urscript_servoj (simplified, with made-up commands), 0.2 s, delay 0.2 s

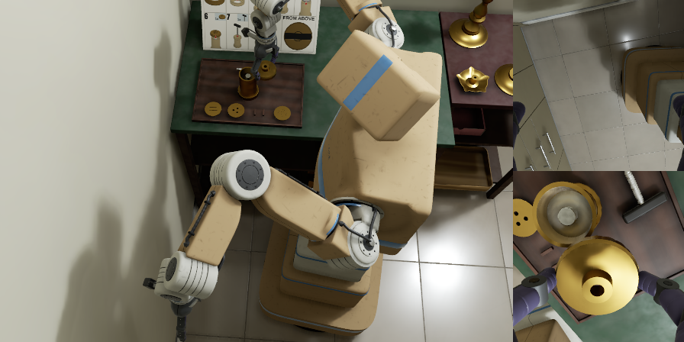R joints 112 54 -121 114 -73 6 -98, 345 -367 149, 0 0 -100, -42 -91 0, 65, tips 0 -42 145, 0 40 146. L joints 127 -12 105 105 74 33 -93, 345 442 294, 0 0 -100, 0 -100 0, 126, tips 0 75 146, 0 -74 147. Torso joints 590. Base. Camera 141 619 1432, 10 -43 -90, -98 -22 -1
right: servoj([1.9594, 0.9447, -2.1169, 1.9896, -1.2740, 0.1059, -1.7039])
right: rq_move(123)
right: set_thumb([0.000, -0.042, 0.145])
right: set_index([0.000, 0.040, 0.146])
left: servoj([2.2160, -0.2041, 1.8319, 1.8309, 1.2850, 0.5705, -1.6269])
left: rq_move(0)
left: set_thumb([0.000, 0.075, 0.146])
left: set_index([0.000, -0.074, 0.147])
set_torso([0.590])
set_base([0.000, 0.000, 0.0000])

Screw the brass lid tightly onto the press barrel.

right: servoj([1.9428, 0.7753, -2.1396, 1.7040, -1.2337, 0.2152, -2.1280])
right: rq_move(152)
right: set_thumb([0.000, -0.007, 0.136])
right: set_index([0.000, -0.008, 0.128])
left: servoj([2.2179, -0.2052, 1.8284, 1.8377, 1.2856, 0.5704, -1.6331])
set_base([0.000, 0.000, 0.0003])
